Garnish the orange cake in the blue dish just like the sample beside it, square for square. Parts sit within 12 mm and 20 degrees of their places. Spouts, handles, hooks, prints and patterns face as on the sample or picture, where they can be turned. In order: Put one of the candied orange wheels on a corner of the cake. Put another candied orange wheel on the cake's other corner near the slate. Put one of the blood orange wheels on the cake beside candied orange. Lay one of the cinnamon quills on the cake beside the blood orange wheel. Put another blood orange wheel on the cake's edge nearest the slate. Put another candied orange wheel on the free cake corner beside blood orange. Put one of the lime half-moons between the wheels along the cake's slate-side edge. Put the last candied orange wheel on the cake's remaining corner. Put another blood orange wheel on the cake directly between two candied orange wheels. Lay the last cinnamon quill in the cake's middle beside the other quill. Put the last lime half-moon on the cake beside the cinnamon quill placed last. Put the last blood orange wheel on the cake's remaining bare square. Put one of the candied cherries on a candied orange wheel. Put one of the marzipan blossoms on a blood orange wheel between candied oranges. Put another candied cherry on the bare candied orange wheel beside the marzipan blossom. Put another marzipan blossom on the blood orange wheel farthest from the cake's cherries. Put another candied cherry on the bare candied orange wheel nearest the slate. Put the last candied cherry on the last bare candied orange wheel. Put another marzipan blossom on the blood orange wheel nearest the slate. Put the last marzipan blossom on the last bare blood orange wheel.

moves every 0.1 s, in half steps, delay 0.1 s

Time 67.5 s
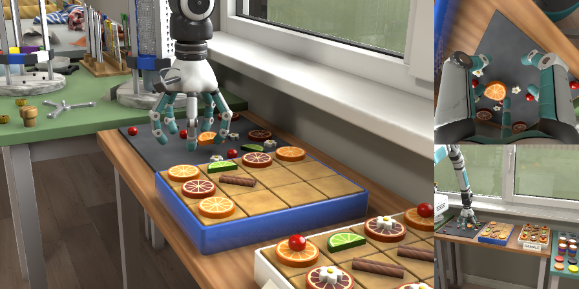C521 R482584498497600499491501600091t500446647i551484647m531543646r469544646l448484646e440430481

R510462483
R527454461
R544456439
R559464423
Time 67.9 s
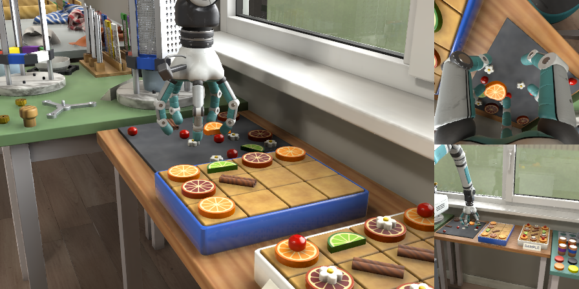C521 R486576493497600499491501600091t500446647i551484647m531543646r469544646l448484646e439426477

R566476416
R568486412
R566490412
R566494412
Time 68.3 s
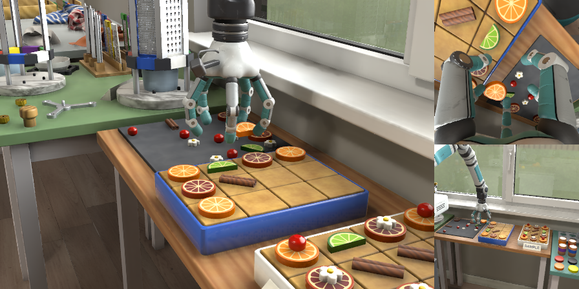C521 R501571474497600499491501600091t500446647i551484647m531543646r469544646l448484646e443426465

R566496414500498500500
R566498414
R566498416
R561504423498500498500
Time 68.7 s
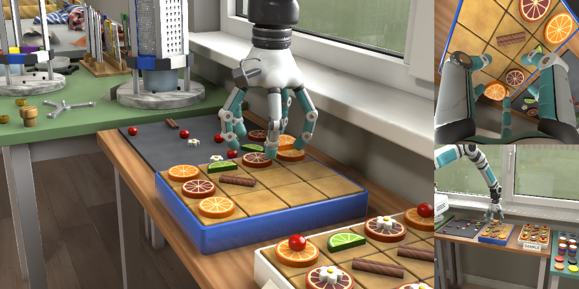C521 R516571455496600499490500600091t500446647i551484647m531543646r469544646l448484646e447433454

R553508432
R542514443
R535520452
R525526467
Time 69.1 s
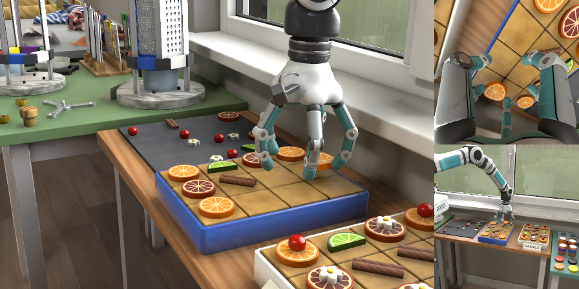C521 R527574441496600499490501600091t500446647i551484647m531543646r469544646l448484646e450444446

R515528482
R505524493l501500500
R498516498t500498500i502499500m502502500r499501500l499499500
R494506497t500495500i505498500m504504500r496504500l495498500
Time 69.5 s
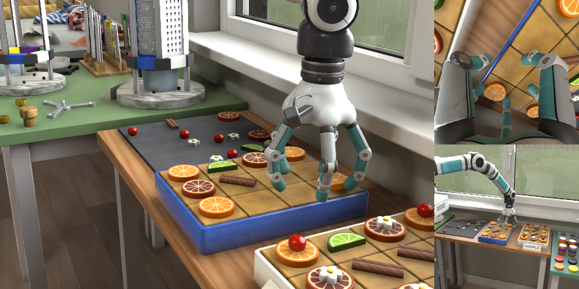C521 R530580437497600499490501600092t500446647i551484647m531543646r469544646l448483646e452454443

R490500497t500492500i508497500m505507500r493508500l491497500
Rt500493500i507498500m504506500r493508500l490498500
R496496499m503504500r497504500l495499500
Rl499500500
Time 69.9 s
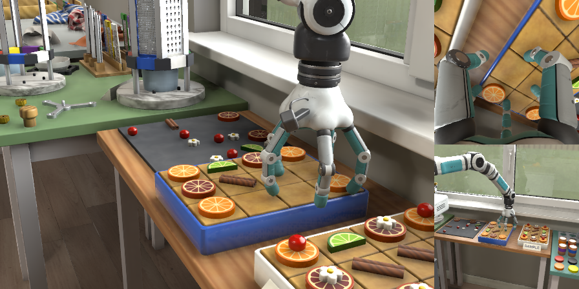C521 R529580437497600499490501600108t500438647i558481647m536550647r463552647l440480647e452453443

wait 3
R498498502
R496498501
R496498501
hold
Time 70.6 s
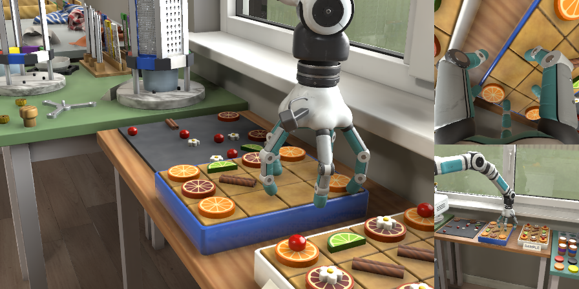C521 R529580437497600499490501600110t500437647i559481647m537551647r462552647l440480647e452453443

hold
R497482504
R494466513
R482464542500504500500
R468474574498510502500
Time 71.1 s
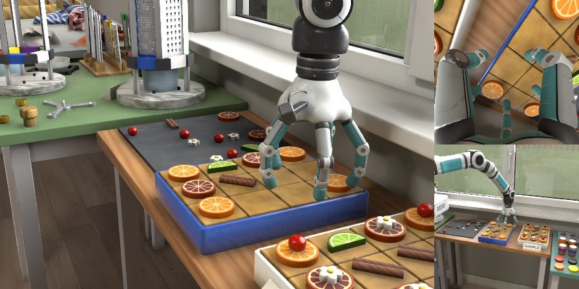C521 R529577438497600499490501600110t500437647i559481647m537551647r462552647l440480647e451449444

R463484594498514502500
R461492600498514500500
R459498599498514500500
R461502600498514502500
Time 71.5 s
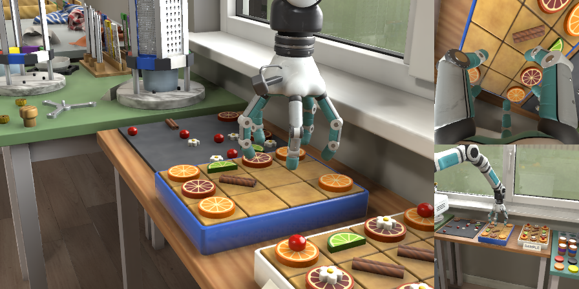C521 R521573457496600497500503600110t500437647i559481647m537551647r463552647l440480647e449440454

R461504600500514502500
R461504600500514502500
R461502600500514502500
R461502600500512500500
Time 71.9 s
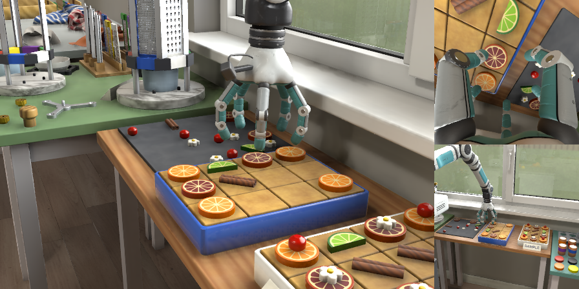C521 R513575479495600496511504599110t500437647i559481647m537551647r463552647l440480647e447438467

R459504599498512500500
R461504600498514502500
R461504598500514502500
R461504598500514502500
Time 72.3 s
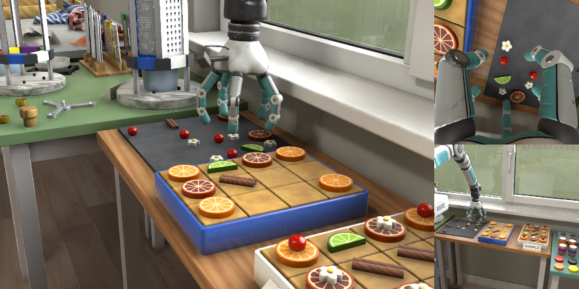C521 R504576502494600495521506598110t500437647i559481647m537551647r463552647l440480647e443438480

R461504598500514502500
R461504598500514502500
R461506598500514502500
R463508596500514500500
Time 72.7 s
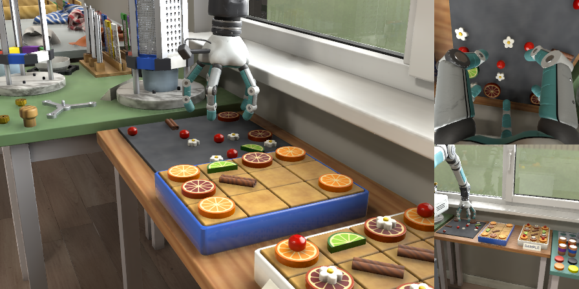C521 R496577524492600495531507595110t500437647i559481647m537551647r463552647l440480647e439441492

R466510588500512500500
R471512579500510502500
R480514556500508502500
R492514531
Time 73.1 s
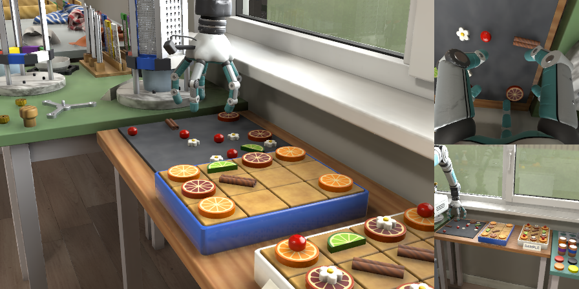C521 R488580544491599494540509591110t500437647i559481647m537551647r463552647l440480647e434448502

R498508512
hold
hold
hold
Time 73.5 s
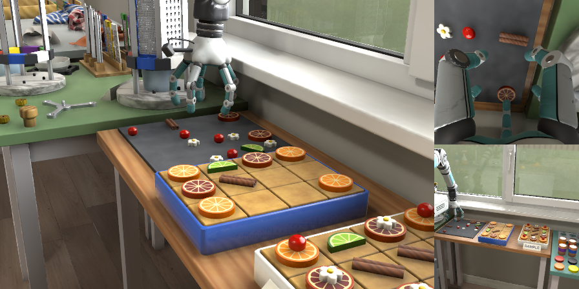C521 R487582549491599494541509591110t500437647i559481647m537551647r463552647l440480647e433452504

hold
hold
R501496494
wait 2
R500498498
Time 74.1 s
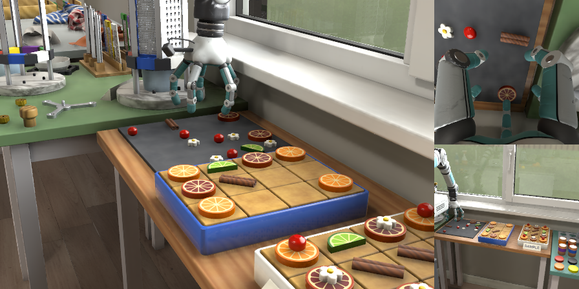C521 R487582548491599495541509591110t500437647i559481647m537551647r463552647l440480647e433452504

hold
R498500498
R498508498
R498516498
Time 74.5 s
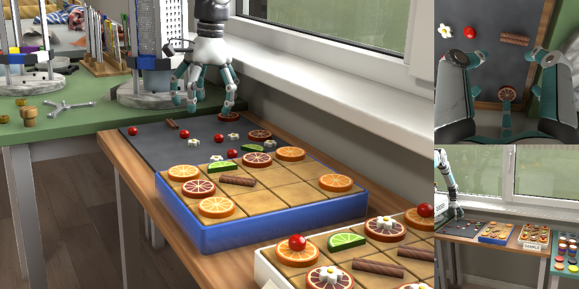C521 R488582548491599495541509591110t500437647i559481647m537551647r463552647l440480647e433452504

R498518498
R498518498
R500512498
R498506498
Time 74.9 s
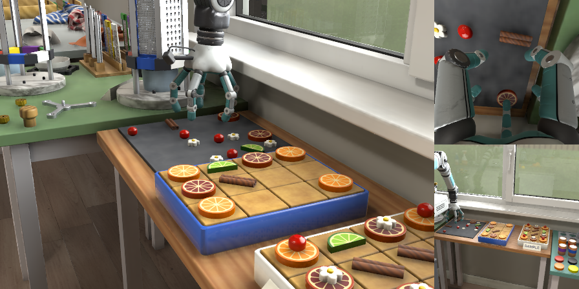C521 R487587548491599494541509591110t500437647i559481647m537551647r463552647l440480647e433456504

R497502492
R494502485
R491500479r500499500
R488500472
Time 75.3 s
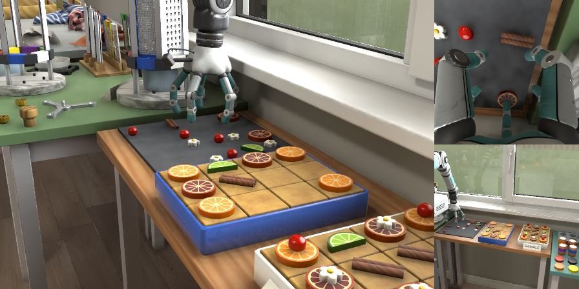C521 R487587547491600495541508591110t500437647i559481647m537551647r463552646l440480647e434455504

R488500470
R491498475r500498501
R494488485
R497480494
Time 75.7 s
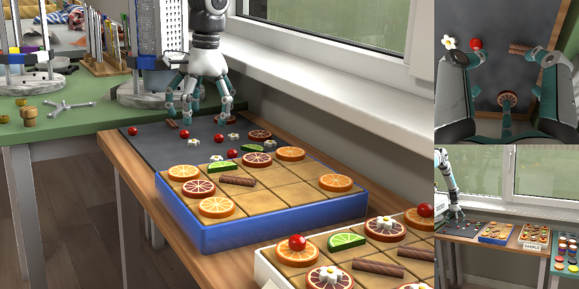C521 R485587542491599495541508591110t500437647i559481647m537551647r463551647l440480647e434451502

R498484498
R498492498r500501500
hold
hold
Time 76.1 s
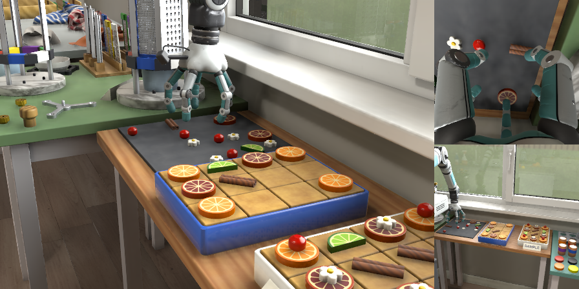C521 R485584542491599495541509591109t500437647i559481647m537551647r463550647l440480647e434449502

R500484500502500500500
R502472502503500504500
R504474513504500513500
R505486523507498523500
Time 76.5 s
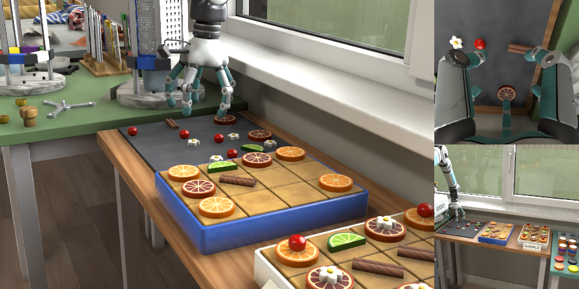C521 R485581543488599496541508591109t500437647i559481647m537551647r463551647l440480647e434447502

R505494527509498525500
R505496525509498523500
R504496519508498517500
R501498510507498511500
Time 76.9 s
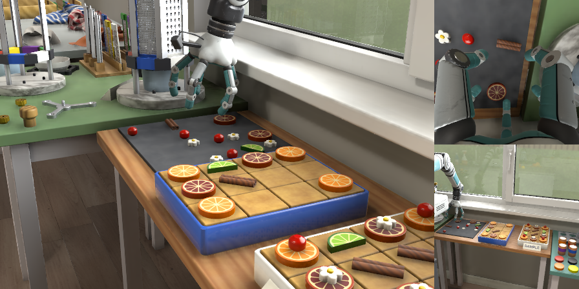C521 R486580549471596501538510592109t500437647i559481647m537551647r463551647l440480647e436458501

hold
R498498500
R500496498500500500500
hold
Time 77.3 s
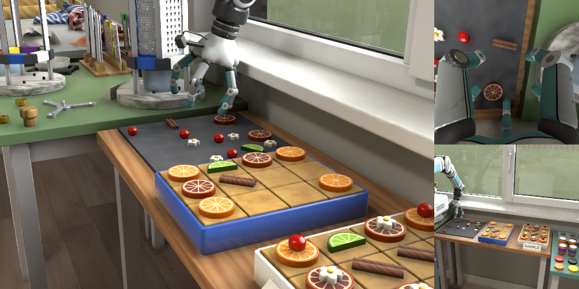C521 R486579550468595503537510592109t500437647i559481647m537551647r463551647l440480647e437462500

R498498498
hold
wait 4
R502510500
R508520503
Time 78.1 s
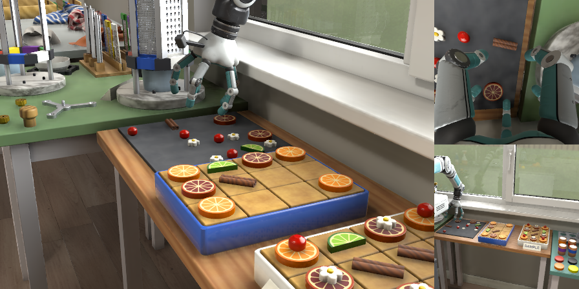C521 R486580550468595503537510592109t500437647i559481647m537551647r463551647l440480647e437463500

R508526501
R504524501t500502500i499500500m499499500r501499500l502501500
R500520498t500505500i496501500m497496500r503496500l505502500
R500512498r505494500
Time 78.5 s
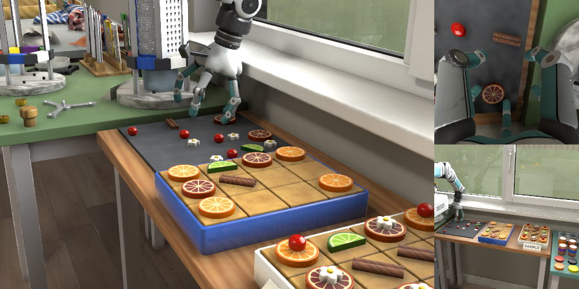C521 R488586551468595503537510592108t500438647i559481647m537550647r463551647l441481647e437471500

R500506498t500505500i496501500m497496500r502496500l505501500
R503502496t500505500i495502500m497496500r503496500l505501500
R503502496r502496500l505502500
R503502496t500503500i495502500m497496500r502495500l505502500
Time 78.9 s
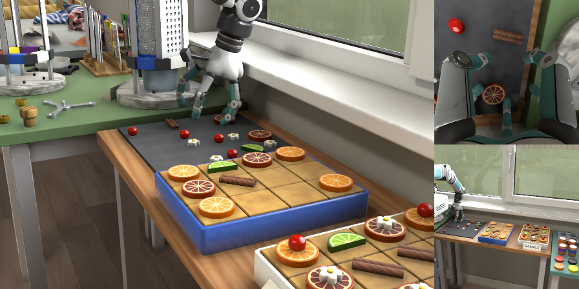C521 R489587551468595503537510592096t500445647i554483647m533545647r468546647l446482646e437475500

Rt500504499i494502499m496494499r504493499l507503499
Rt500501500i499500500m499499500r499498500l501501500
R499496496t500499500
R499492496
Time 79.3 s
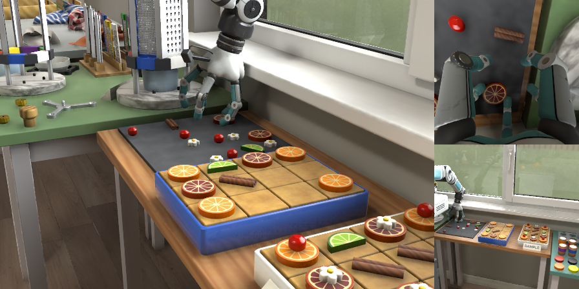C521 R489587551468595503537510592088t500448646i549484647m530541646r471544646l450482646e436476499

R498484498t500499500r497499500l499502500
R496476497
R491468495l499502500
R487466492r499499500
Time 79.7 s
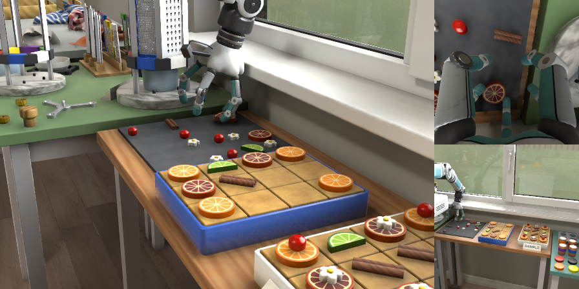C521 R489584551468595503537510592091t500446646i551484647m531543647r468544647l449483646e437473499

R489478492
R495492495r500498500
hold
Rr501498500l501501501
